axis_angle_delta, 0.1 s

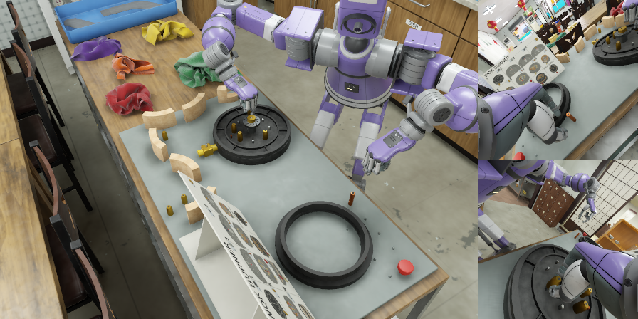R 320 -284 82, 4 11 -99, 26 96 11, 6, tips 16 29 124, 16 56 127, 6 45 63, -10 43 56. L 483 168 146, 0 0 -100, -70 71 0, 15, tips 15 -26 125, 16 -68 125, 7 -43 74, -10 -40 66. Base. Camera 1280 175 967, -61 -32 -73, -43 90 -4

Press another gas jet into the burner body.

right position: 0.0 0.0 -0.5; rotation: -0.76 0.63 0.12 0.2; gripper: 0.0; thumb: 0.0 1.3 -0.4; index: 0.2 -1.4 -0.5; middle: 0.0 0.0 0.1; ring: 0.0 0.0 0.0
left position: 0.0 0.0 0.0; rotation: -0.68 0.51 -0.53 0.1; gripper: 1.5; thumb: 0.0 0.1 -0.1; index: 0.0 0.0 0.0; middle: 0.0 0.0 0.0; ring: 0.0 0.0 0.0
base: 0.0 0.0 0.0
